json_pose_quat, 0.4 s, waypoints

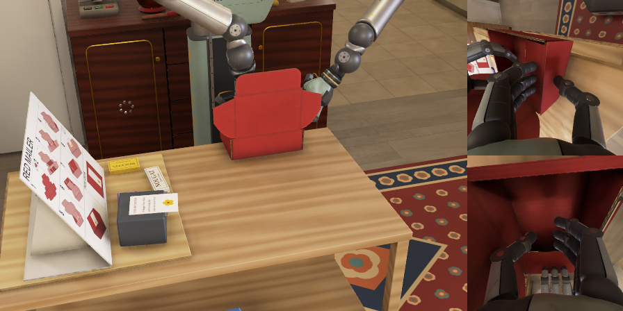R 489 -31 63, 1 18 -98, -100 0 -1, 28, tips 0 -24 145, 23 23 147, 0 22 147, -23 22 147. L 474 95 64, 0 -69 -73, -1 73 -68, 28, tips 0 23 145, 23 -22 147, 0 -22 147, -23 -23 147. Base. Camera 2059 -471 934, -84 20 -51, 24 97 -2
{"right": {"position": [0.489, -0.031, 0.063], "rotation": [0.069, -0.706, 0.703, 0.061], "gripper": 0.028, "thumb": [0.000, -0.024, 0.145], "index": [0.023, 0.023, 0.147], "middle": [0.000, 0.022, 0.147], "ring": [-0.023, 0.022, 0.147]}, "left": {"position": [0.474, 0.095, 0.064], "rotation": [0.002, 0.006, -0.930, 0.368], "gripper": 0.028, "thumb": [0.000, 0.023, 0.145], "index": [0.023, -0.022, 0.147], "middle": [0.000, -0.022, 0.147], "ring": [-0.023, -0.023, 0.147]}, "base": [0.000, 0.000, 0.000]}

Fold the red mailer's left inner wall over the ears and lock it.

{"right": {"position": [0.497, 0.006, 0.064], "rotation": [0.121, -0.698, 0.696, 0.114], "gripper": 0.027, "thumb": [0.000, -0.023, 0.145], "index": [0.023, 0.022, 0.146], "ring": [-0.023, 0.021, 0.147]}, "left": {"position": [0.473, 0.095, 0.061], "rotation": [0.003, 0.005, -0.930, 0.368], "gripper": 0.025, "thumb": [0.000, 0.024, 0.144], "index": [0.023, -0.020, 0.147], "middle": [0.000, -0.020, 0.146], "ring": [-0.023, -0.020, 0.146]}}
